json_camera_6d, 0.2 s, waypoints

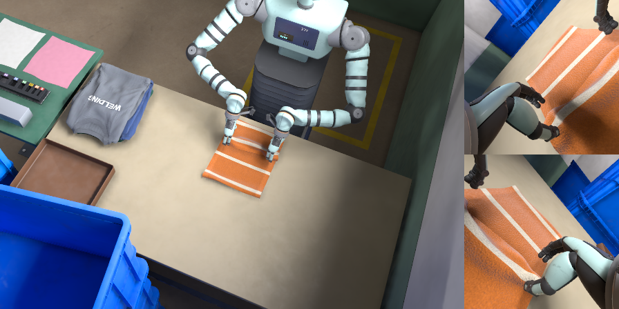R -9 -75 2105, -2 40 91, -37 85 -38, 48, tips 13 9 104, 18 69 105, 3 70 105. L 174 -7 2078, -2 40 92, 38 -85 38, 48, tips 13 -9 105, 17 -70 105, 3 -70 105. Base. Camera 2671, 5 -47 -88
{"right": {"position": [-0.009, -0.075, 2.105], "rotation": [0.927, 0.348, -0.137, -0.374, 0.846, -0.381], "gripper": 0.048, "thumb": [0.013, 0.009, 0.104], "index": [0.018, 0.069, 0.105], "middle": [0.003, 0.070, 0.105]}, "left": {"position": [0.174, -0.007, 2.078], "rotation": [-0.926, -0.351, 0.137, 0.377, -0.846, 0.378], "gripper": 0.048, "thumb": [0.013, -0.009, 0.105], "index": [0.017, -0.070, 0.105], "middle": [0.003, -0.070, 0.105]}, "base": [0.000, 0.000, 0.000]}

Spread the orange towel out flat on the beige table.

{"right": {"position": [-0.012, -0.079, 2.086], "rotation": [0.924, 0.354, -0.142, -0.381, 0.835, -0.396], "gripper": 0.048, "thumb": [0.013, 0.008, 0.104], "index": [0.018, 0.070, 0.105], "middle": [0.004, 0.070, 0.105]}, "left": {"position": [0.174, -0.010, 2.059], "rotation": [-0.926, -0.351, 0.138, 0.376, -0.838, 0.395], "gripper": 0.049, "thumb": [0.013, -0.008, 0.105], "index": [0.018, -0.070, 0.106], "middle": [0.004, -0.070, 0.105]}, "base": [0.000, 0.000, 0.000]}
